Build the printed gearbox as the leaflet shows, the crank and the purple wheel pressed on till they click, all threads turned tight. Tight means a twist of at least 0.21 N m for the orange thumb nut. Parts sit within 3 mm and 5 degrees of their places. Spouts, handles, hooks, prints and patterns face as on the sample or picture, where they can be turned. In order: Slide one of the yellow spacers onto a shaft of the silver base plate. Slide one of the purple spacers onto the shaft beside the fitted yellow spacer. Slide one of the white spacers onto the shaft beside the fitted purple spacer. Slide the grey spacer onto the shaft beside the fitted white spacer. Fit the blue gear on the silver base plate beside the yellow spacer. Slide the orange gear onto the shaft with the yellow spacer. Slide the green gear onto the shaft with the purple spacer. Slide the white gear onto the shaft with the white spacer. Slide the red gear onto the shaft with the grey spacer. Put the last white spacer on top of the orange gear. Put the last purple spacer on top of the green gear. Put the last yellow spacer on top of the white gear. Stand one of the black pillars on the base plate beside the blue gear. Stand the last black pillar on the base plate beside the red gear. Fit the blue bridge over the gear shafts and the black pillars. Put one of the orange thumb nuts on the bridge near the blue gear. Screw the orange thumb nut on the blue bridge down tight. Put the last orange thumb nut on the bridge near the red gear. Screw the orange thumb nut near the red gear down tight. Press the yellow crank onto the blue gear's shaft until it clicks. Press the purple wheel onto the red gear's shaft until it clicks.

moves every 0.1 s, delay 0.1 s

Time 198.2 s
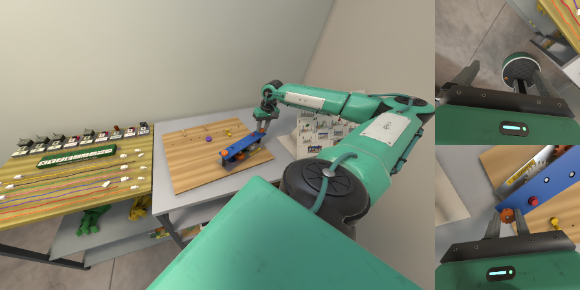C544 R558621401501600499400501491029e622556334 L361583260501600500569500572110e357538167 E454544

R500498498500557500500
R500498498500557500500
R500498498500557500500
R500498498500558500500e499503502
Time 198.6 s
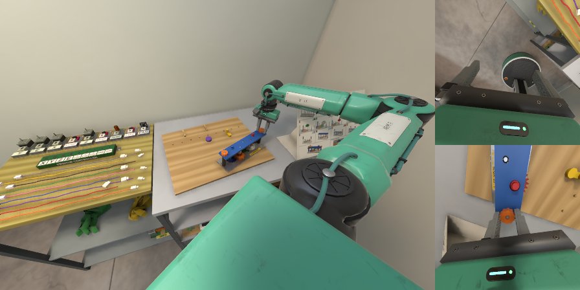C544 R558621401501600500427501568029e622556334 L361583260501600500569500572110e357538167 E454544

R500499498500558500500
R500499498500557500500
R500499498500557500500
R500499498500557500500
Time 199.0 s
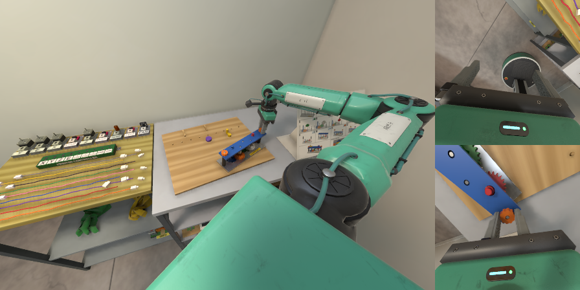C544 R558621401501600500512500599029e622556334 L361583260501600500569500572110e357538167 E454544

R500499498500557500500e499502502
R500499499500557500500
R500499499500558500500
R500499499500558500500
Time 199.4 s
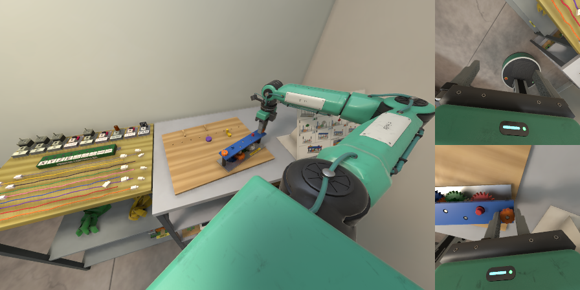C544 R558621401501600500582499558029e622556334 L361583260501600500569500572110e357538167 E454544

R500498499500557500500e499503502
R500498499500557500500
R500498499500557500500
R500498499500557500500
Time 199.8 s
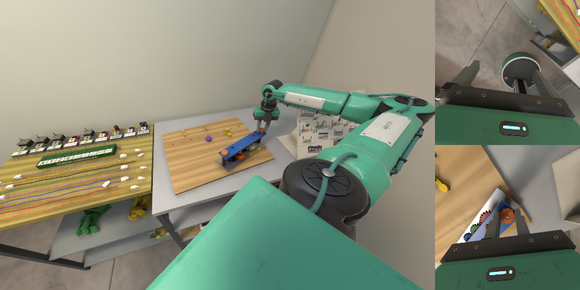C544 R558621401501600500599499488029e622556334 L361583260501600500569500572110e357538167 E454544

R500499499500557500500e500502501
R500499499500557500500
R500499499500558500500
R500499498500558500500
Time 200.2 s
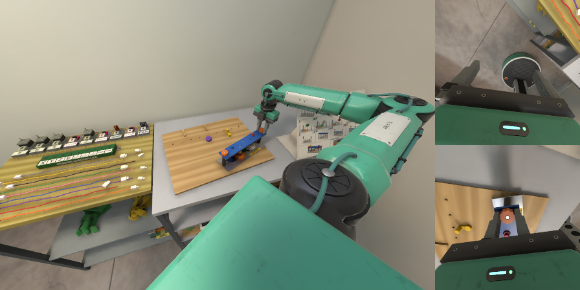C544 R558621401501600500558499419029e622556334 L361583260501600500569500572110e357538167 E454544

R500499498500557500500e500502501
R500499498500557500500
R500499498500553500500
R500499498500534500500
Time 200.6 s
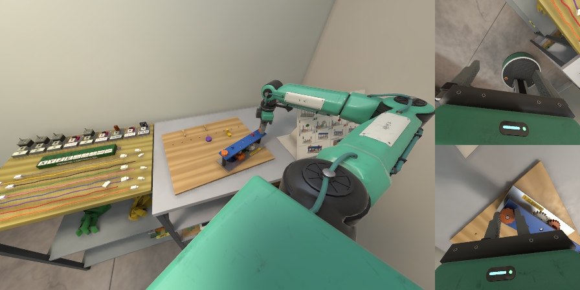C544 R558621401501600499478500402029e622556334 L361583260501600500569500572110e357538167 E454544

hold
hold
hold
R500498498500500500510
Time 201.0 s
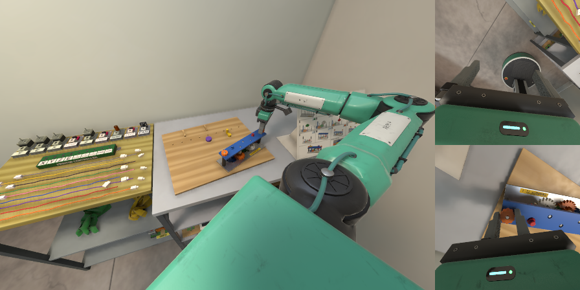C544 R558621401501600499450500413029e622556334 L361583260501600500569500572110e357539167 E454544

hold
hold
R500499499
R500499499500487500500
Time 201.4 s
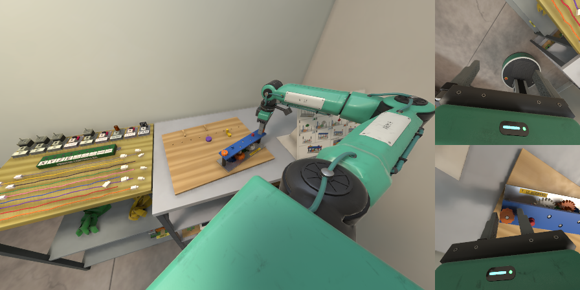C544 R558621400501600499450500413039e622556334 L361583260501600500569500572110e357538167 E454544

R500499499500465500500
R500499499501449500500e499504502
R500499499501444500500
R501498499500443500500
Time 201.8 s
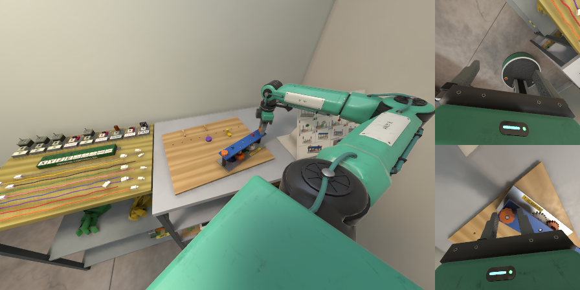C544 R558621401501600500501500400039e622556334 L361583260501600500569500572110e357538167 E454544

R501499499500443500500
R500499499500443500500
R500499498500443500500e499503502
R500498499500443500500
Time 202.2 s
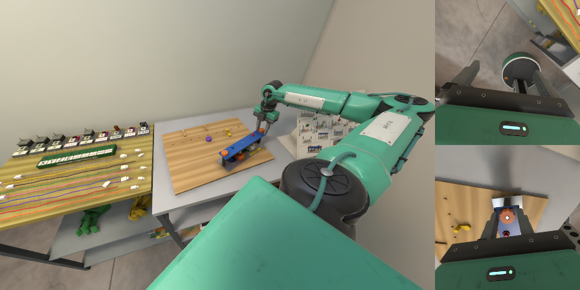C544 R558621401501600500575499434039e622555334 L361583260501600500569500572110e357538167 E454544

R500498499501443500500
R500499499500443500500
R500499498500443500500e499502502
R500499499500443500500
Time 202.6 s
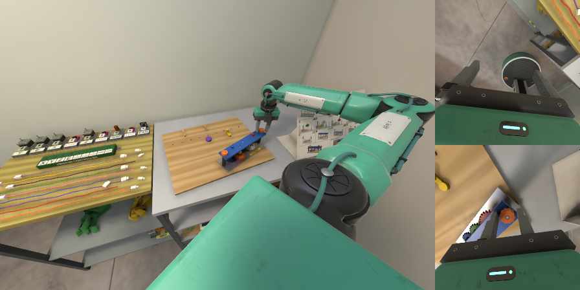C544 R558621401501600500599499511039e622555334 L361583260501600500569500572110e357538167 E454544

R500499499500443500500
R500499498500443500500
R500499498500443501500e500501500
R501499499500443500500
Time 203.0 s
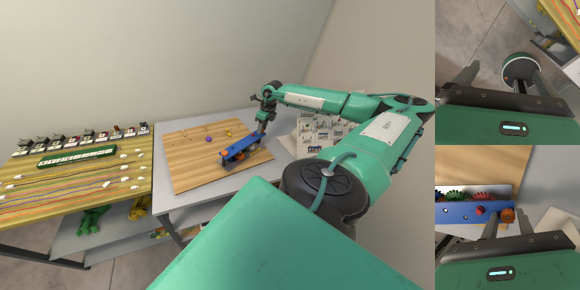C544 R558621400501600500550500587039e622555334 L361583260501600500569500572110e357538167 E454544

R500498499500443500500
R500498499500443500500e499501502
R500499499500442500500
R500499499500443500500
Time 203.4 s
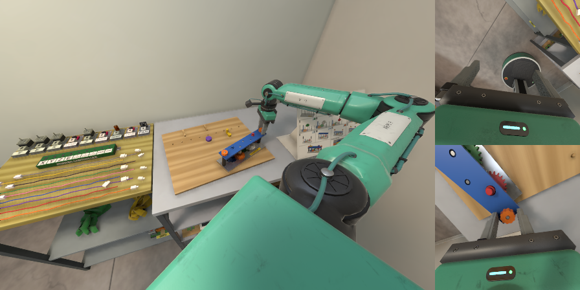C544 R558621401501600500479501598039e622556334 L361583260501600500569500572110e357538167 E454544

R500499498500443500500
R500499499500443500500e500503501
R501499499500443500500
R500498499500443500500
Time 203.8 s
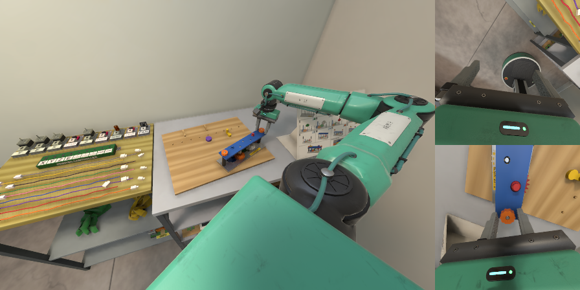C544 R558621401501600500413501550039e622555334 L361583260501600500569500572110e357538167 E454544

R500499498500443500500
R500499499500443500500e499502502
R500499499500443500500
R500498499500455500500
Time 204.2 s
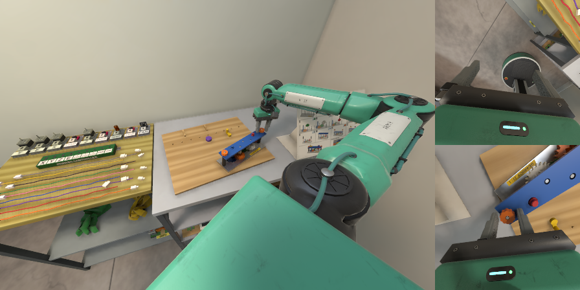C544 R558621401501600500405501469039e622556334 L361583260501600500569500572110e357538167 E454544

R500499498500477500500
hold
hold
R501499499500500500461
